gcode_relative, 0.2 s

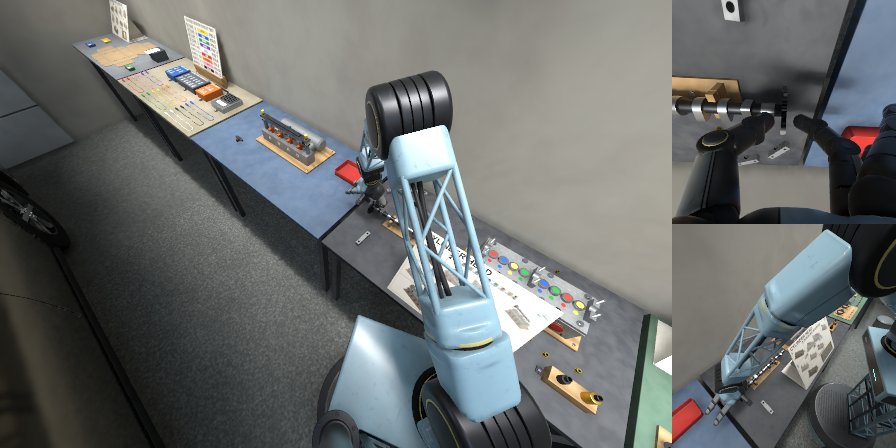R 739 324 91, 24 -9 -97, 36 93 0, 25, tips 0 -25 175, 30 124 157, 0 23 178, -30 125 157. Base. Camera 7 229 938, 54 20 -82, 35 -94 0

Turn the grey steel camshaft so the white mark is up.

G91 G1 X0.5 Y-0.2 Z-3.2 A0.0 B0.0 C0.0 S25.6
